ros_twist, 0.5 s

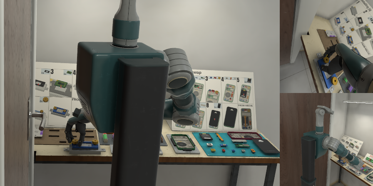R 504 -2 39, 2 0 -100, 88 48 2, 33, tips 16 23 124, 24 71 125, 6 73 124, -10 40 61, -22 40 56. Base. Camera -1098 445 768, 87 -39 -29, -38 -92 9

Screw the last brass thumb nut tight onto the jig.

twist: {linear: {x: 0.001, y: -0.001, z: -0.001}, angular: {x: 0.00, y: 0.01, z: 1.50}}
gripper: {position: 0.033}
thumb: {thumb_x: 0.001, thumb_y: 0.002, thumb_z: 0.000}
index: {index_x: 0.000, index_y: 0.000, index_z: 0.000}
middle: {middle_x: 0.000, middle_y: -0.004, middle_z: 0.002}
ring: {ring_x: 0.000, ring_y: -0.001, ring_z: 0.002}
little: {little_x: 0.001, little_y: -0.002, little_z: 0.004}
cmd_vel: {linear: {x: 0.000, y: 0.000}, angular: {z: 0.000}}
